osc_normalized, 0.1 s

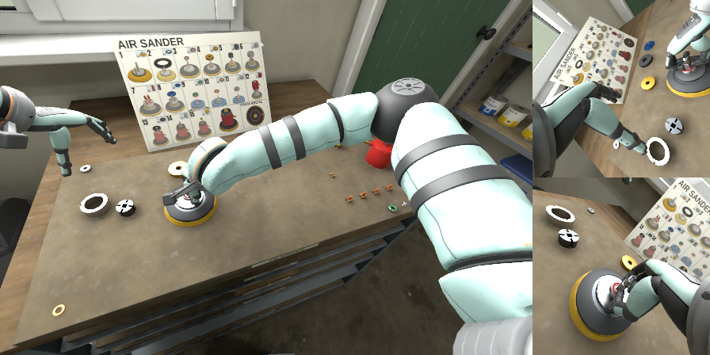R 536 -11 51, -1 17 -99, 99 16 1, 2, tips 15 28 86, 16 50 87, 5 36 60. L 597 149 167, 0 0 -100, -77 64 0, 81, tips 13 10 103, 18 -89 104, 3 -90 105. Base. Head -21 36. Camera 189 -33 477, 61 -29 -74, -35 -93 8

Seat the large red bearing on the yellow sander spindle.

[0.000, 0.000, 0.000, 0.004, -0.001, 0.101, 0.82, 0.000, 0.000, 0.000, 0.000, 0.000, 0.000, 0.000, 0.000, 0.000, 0.000, 0.000, 0.000, 0.000, 0.000, 0.000, -1.00, 0.000, 0.000, 0.000, 0.000, 0.000, 0.000, 0.000, 0.000, 0.000, 0.000, 0.000, 0.000, 0.000, 0.000]
